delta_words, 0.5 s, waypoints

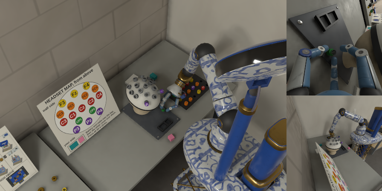R 107 1556 1127, -56 58 -59, -83 -40 39, 36, tips 0 -26 146, 22 13 146, -23 13 147. Base. Camera 2331, -1 79 61, 100 1 0

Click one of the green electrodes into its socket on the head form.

R left 4 down 4 near 4 tipaway 0 close 13t500508500i492496500m507496500
